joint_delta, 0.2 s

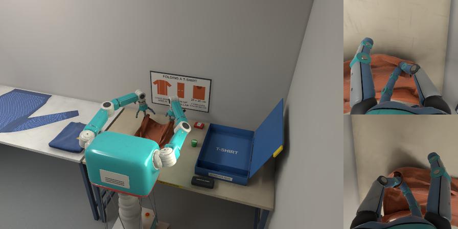R joints 86 22 -42 47 64 -97 -118, 642 -127 107, 13 9 -99, -89 46 -7, 0, tips 0 -7 121, 75 0 122, 0 2 118, -75 0 122. L joints 98 27 -77 46 -83 83 64, 639 110 109, 12 -10 -99, 90 43 7, 0, tips 0 6 125, 76 0 122, 0 -6 123, -75 0 122. Torso joints 340. Base. Camera -1098 -682 1456, 78 25 -58, 30 -95 -1

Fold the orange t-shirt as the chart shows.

R483530501577494499500500t500510493i500500500m500490494r500500500 L504534497565484484506500t500469473i500500500m500537464r499500500
